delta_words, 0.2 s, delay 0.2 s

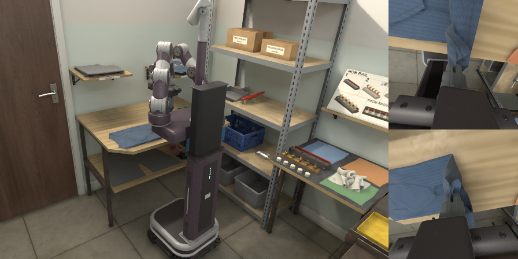R -248 707 1996, 4 100 2, 78 -4 62, 3. L -122 707 1850, 6 100 5, 78 -8 62, 4. Base. Camera 1744, 3 43 90, 100 -6 0

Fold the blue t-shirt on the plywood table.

R left 1 tipaway 0 close 3 L left 1 tipaway 0 open 2 B507584498
